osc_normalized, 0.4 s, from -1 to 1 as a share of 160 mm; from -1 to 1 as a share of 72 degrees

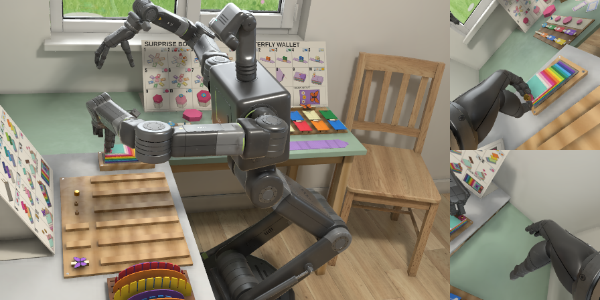R 368 -429 255, 0 0 -100, 100 0 0, 96, tips 15 -12 123, 21 106 124, 4 106 125, -13 107 122, -28 104 102. L 436 -171 73, 1 1 -100, 24 97 1, 17, tips 15 -31 124, 24 -62 126, 7 -63 124, -10 -41 56, -22 -40 51. Base. Camera 711 1493 1060, -33 -80 -50, -94 33 10

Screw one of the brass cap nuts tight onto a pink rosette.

[0.000, 0.000, 0.000, 0.000, 0.000, 0.000, -1.00, 0.000, 0.000, 0.000, 0.000, 0.000, 0.000, 0.000, 0.000, 0.000, 0.000, 0.000, 0.000, 0.000, 0.000, 0.000, -0.008, -0.005, 0.004, -0.002, 0.001, 0.376, 0.61, 0.000, 0.000, 0.000, -0.006, -0.013, 0.000, 0.000, 0.002, 0.007, 0.002, 0.006, 0.046, 0.000, 0.008, 0.032, 0.000, 0.000, 0.000]
